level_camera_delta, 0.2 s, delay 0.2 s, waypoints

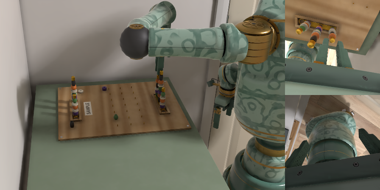R 360 868 1314, 0 100 0, 59 0 81, 110. L 81 618 1249, 0 100 0, -19 0 98, 18. Base. Camera 1583, 2 50 86, 100 -3 0

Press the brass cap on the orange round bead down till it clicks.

R500500500 L499502499500500501482 B500500500
